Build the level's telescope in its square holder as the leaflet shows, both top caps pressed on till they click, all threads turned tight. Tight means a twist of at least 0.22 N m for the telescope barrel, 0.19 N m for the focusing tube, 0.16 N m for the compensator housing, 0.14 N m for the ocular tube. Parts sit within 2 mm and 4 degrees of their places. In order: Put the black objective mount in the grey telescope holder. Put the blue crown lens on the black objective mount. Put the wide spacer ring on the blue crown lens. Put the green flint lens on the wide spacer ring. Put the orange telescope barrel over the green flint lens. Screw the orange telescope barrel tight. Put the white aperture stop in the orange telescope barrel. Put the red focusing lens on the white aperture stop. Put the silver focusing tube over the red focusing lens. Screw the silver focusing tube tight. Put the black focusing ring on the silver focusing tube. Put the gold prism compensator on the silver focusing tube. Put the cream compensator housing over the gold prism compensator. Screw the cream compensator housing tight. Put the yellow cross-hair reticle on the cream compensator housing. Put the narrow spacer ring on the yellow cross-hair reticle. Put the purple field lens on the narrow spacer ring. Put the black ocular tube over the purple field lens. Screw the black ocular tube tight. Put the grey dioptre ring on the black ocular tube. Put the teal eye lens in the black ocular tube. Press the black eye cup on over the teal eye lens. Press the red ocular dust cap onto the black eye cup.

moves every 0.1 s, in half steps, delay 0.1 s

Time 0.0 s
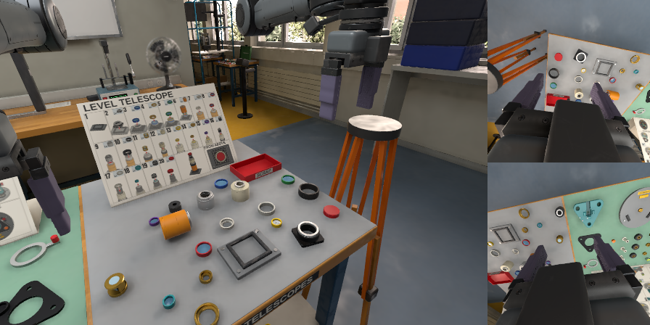C528 R435549298500600500416500446094e401494383 L546536363500600500416500446094e508493445

hold
B500504504
B500516514
B500531527
B500544538
B500553546
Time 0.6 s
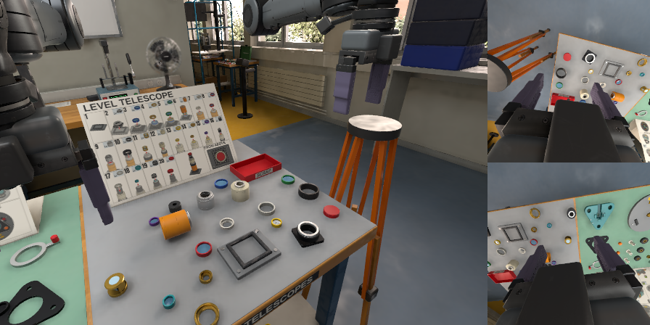C528 R451549303500600500419500441094e409494385 L557536374500600500419500441094e513493451

B500557550
B500555549
B500549543
B500539534
B500525522
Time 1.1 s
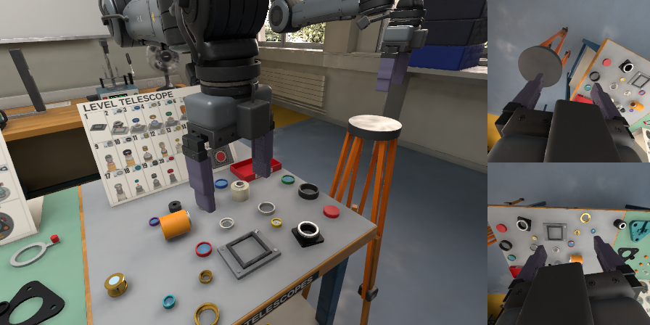C528 R502549326500600500432500427094e448494399 L593536416500600500432500427094e536493485

B500510509
hold
hold
hold
hold
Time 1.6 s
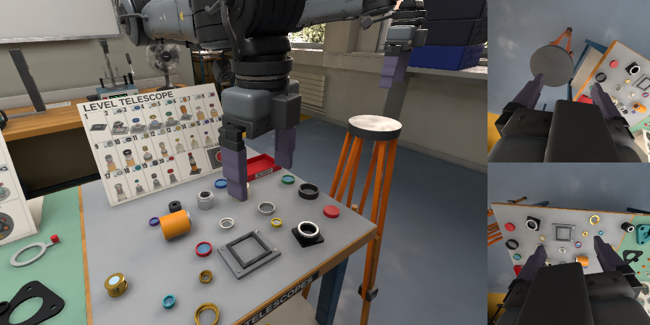C528 R505549328500600500433500426094e450494400 L595536419500600500433500426094e538493488

hold
hold
R500504500 L500504500
R500518500e500518500 L500518500e500518500
R500534500e500536500 L500534500e500536500
R500546502e500544500 L498546502e500544500
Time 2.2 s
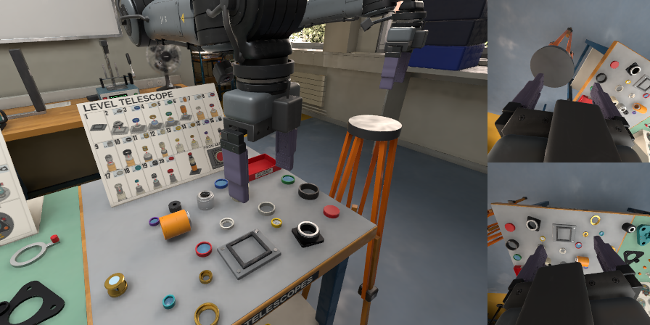C528 R505552328500600500433500426094e451498400 L595539419500600500433500426094e538497488

R500550500e500542500 L500550500e500542500
R500548500e500542500 L500550500e500542500
R500538500e500542500 L500538500e500542500
R500524500e500536500 L500522500e500536498
hold
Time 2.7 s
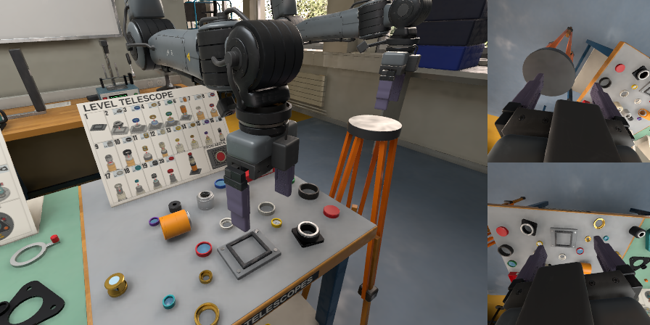C528 R505564328500600500433500426094e451509400 L595551419500600500433500426094e538508488

hold
hold
hold
hold
R507508508500494500497
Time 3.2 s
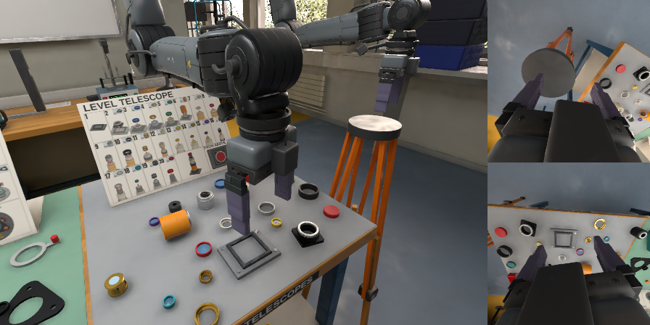C528 R505564328500600500433500426094e451510400 L595552419500600500433500426094e538508488

R517520517500486500489
R530534532500478500500
R539546541500470500480
R545552549500464500500
R549554551500462500486
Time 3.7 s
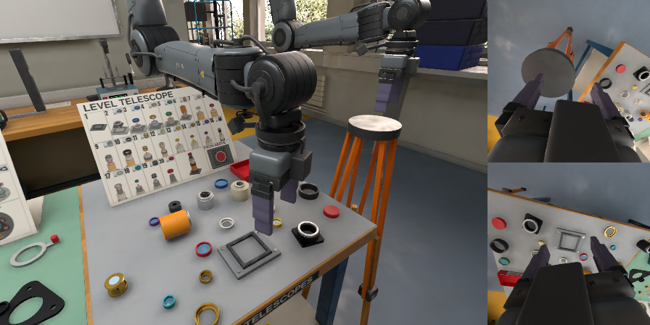C528 R514574337500600500452500412074e451510402 L595552419500600500433500426094e538508488

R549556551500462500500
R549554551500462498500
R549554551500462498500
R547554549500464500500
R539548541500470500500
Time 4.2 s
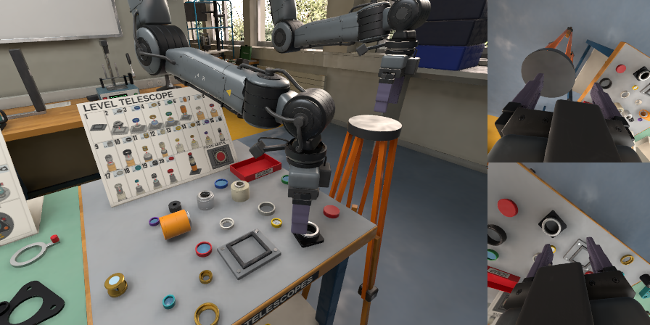C528 R526588350500600500482500402067e454509401 L595552419500600500433500426094e538508488

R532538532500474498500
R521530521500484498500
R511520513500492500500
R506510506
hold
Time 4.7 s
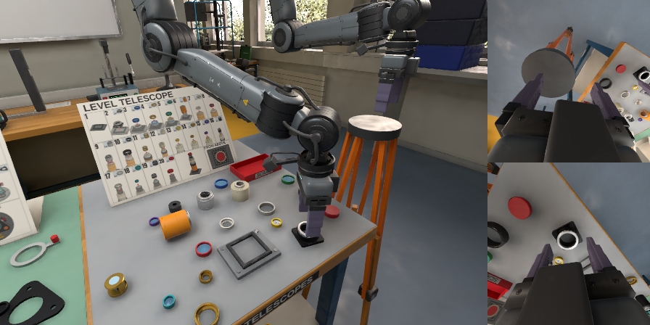C528 R532597356500600500499500400067e460508398 L595552419500600500433500426094e538508488

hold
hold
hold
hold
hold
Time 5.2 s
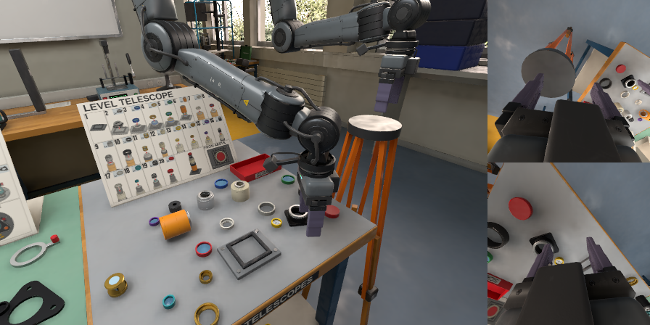C528 R532597356500600500499500400067e460508398 L595552419500600500433500426094e538508488

R500500502500498500500
R497494510500494500500
R495490522500490500500
R493492544500484500500
R490498561500480500500
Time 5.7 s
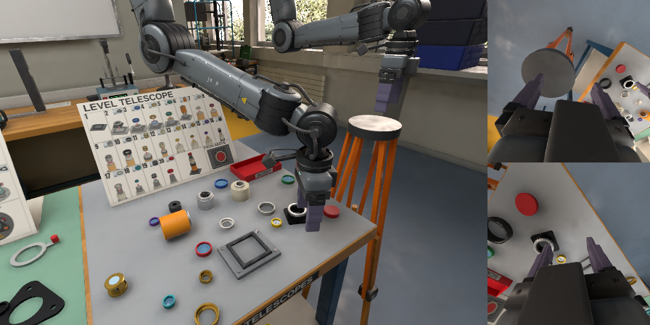C528 R531595362500600500507500400067e456509401 L595552419500600500433500426094e538508488

R490502563500480500500
R491504554502482500500
R494506534502488500500
R497510518
R500506506500498500500
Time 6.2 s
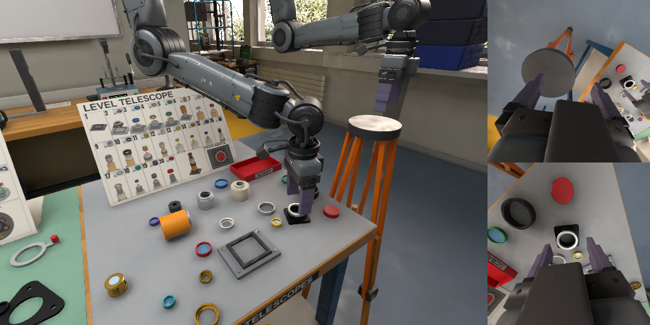C528 R529596374500600500520500402067e451510405 L595552419500600500433500426094e538508488

hold
hold
R500500500
R500502500
R500512500
R502522500
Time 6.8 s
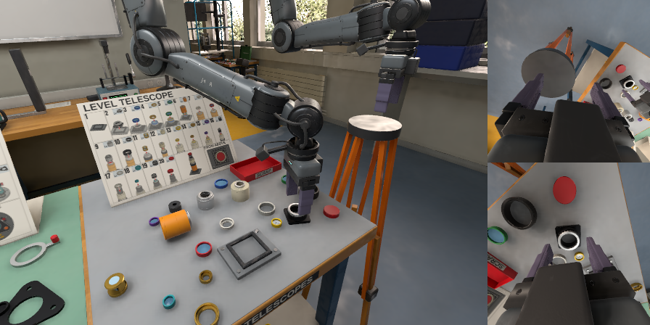C528 R529598374500600500520500402067e451510405 L595552419500600500433500426094e538508488

R502528500
R500530500
R498526502
R500518500
hold
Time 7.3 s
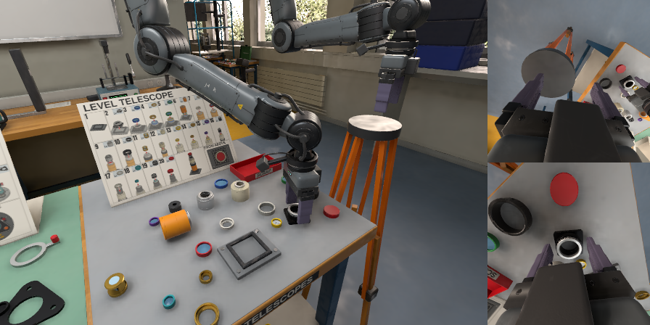C528 R529604374500600500520500402067e453510403 L595552419500600500433500426094e538508488

hold
R500500502500500500479
hold
hold
hold
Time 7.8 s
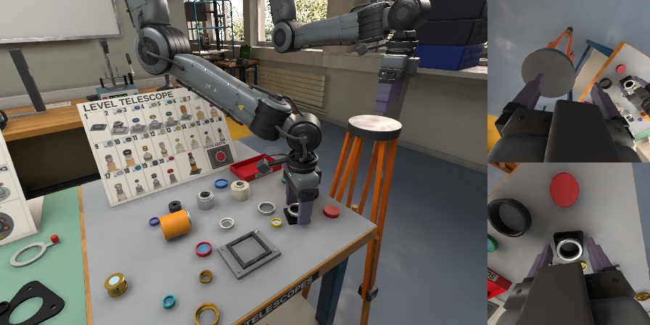C528 R529605374500600500520500402067e454510403 L595552419500600500433500426094e538508488

hold
hold
hold
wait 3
R498486498
R494472496500498500500
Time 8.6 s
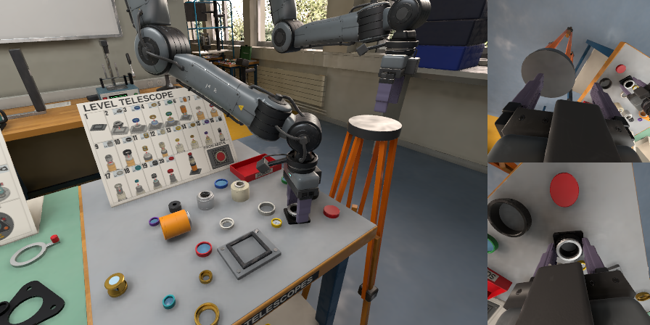C528 R529605374500600500521500402051e453510403 L595552419500600500433500426094e538508488

R481460483500490500500
R464456466500480500500
R443468448500474500500
R432482440500472500500
R428490435500470500500
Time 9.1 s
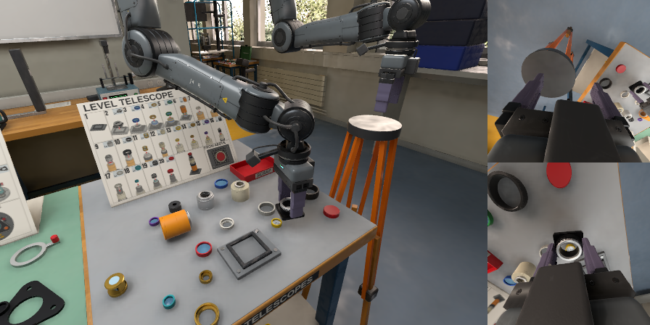C528 R520595365500600500536500407051e443511403 L595552419500600500433500426094e538508488

R430496435500470500500
R434502440500472502500
R441504446500476502500
R453506457500482500500
R466506470500488500500e489498491
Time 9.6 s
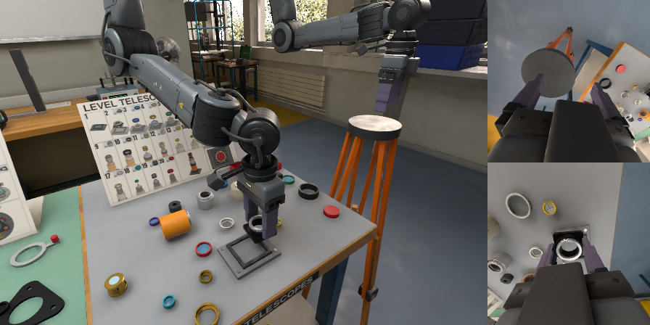C528 R502595349500600500558500419051e436510398 L595552419500600500433500426094e538508488

R481508483500494500500
R494510494
R498506498
hold
R500498500500498500500
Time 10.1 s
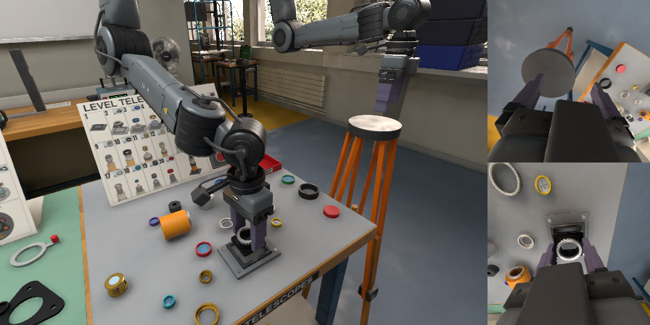C528 R498597346500600500562500421051e435510397 L595552419500600500433500426094e538508488

hold
hold
R500512500
R500524502
R500522500
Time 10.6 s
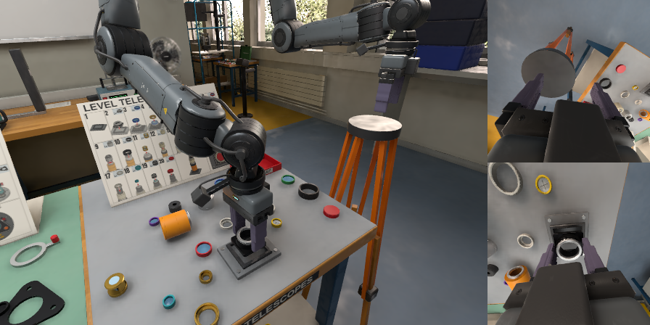C528 R498599346500600500562500422051e435509396 L595552419500600500433500426094e538508488

R500514500
R500510500
R500510500
hold
hold
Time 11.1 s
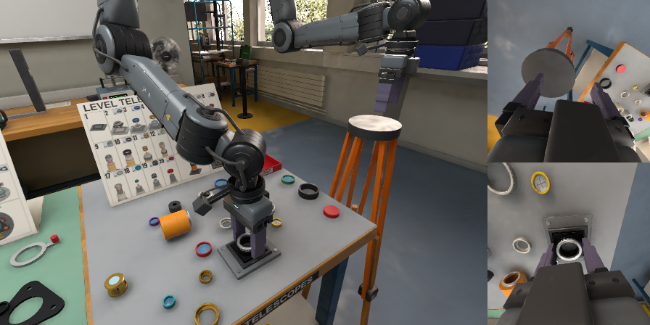C528 R498602346500600500562500422051e436509394 L595552419500600500433500426094e538508488

hold
R500502500500502500511
hold
R500502500500500500500
hold
hold
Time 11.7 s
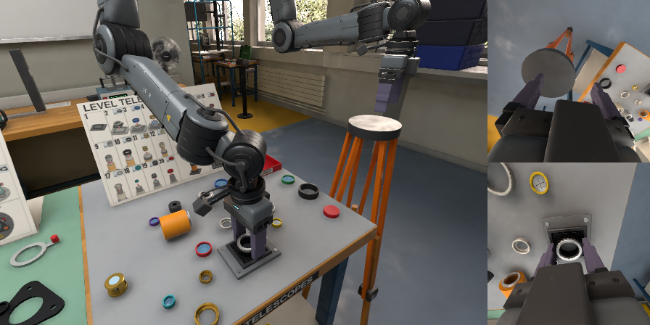C528 R498603346500600500562500421059e436509394 L595552419500600500433500426094e538508488

hold
R500496500
R500484502
R499470508500498500500
R492454528500492500500
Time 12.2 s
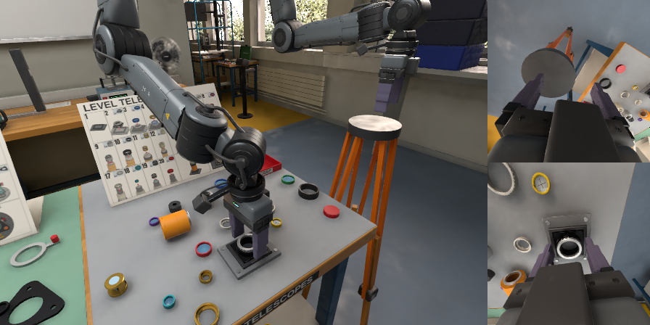C528 R498599346500600500562500422062e435509396 L595552419500600500433500426094e538508488

R485446551500482500497
R475454575500476500500
R472464588500472500500
R470472596502468502500
R470476598502468502500
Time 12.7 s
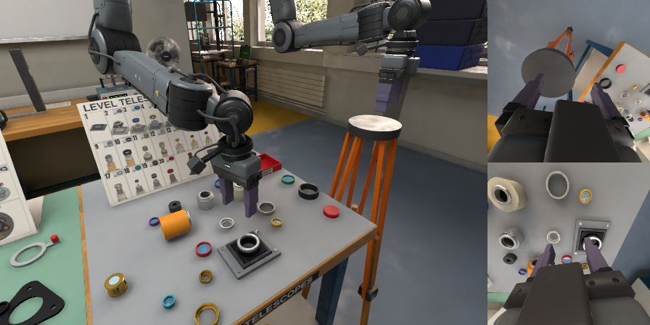C528 R492587366500600499578500438059e422510411 L595552419500600500433500426094e538508488

R470480600500470500500
R468482598500470500500
R470484598502468500500
R472488598502468500497
R472498596502470500500
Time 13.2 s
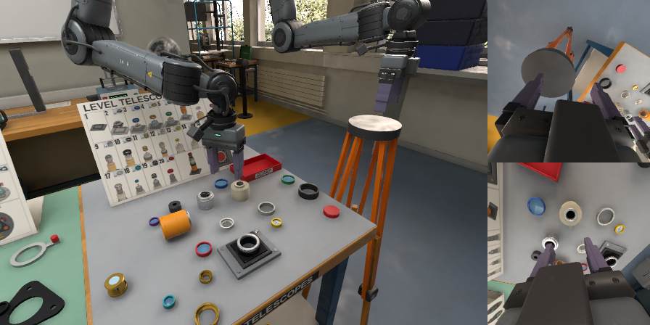C528 R484582394500600499593500464059e404503414 L595552419500600500433500426094e538508488

R474512591502472500500e452472437
R479536575502474500500e477478420
R482558555500474500500e503488422
R490564529500478498500
R495560512502482498500
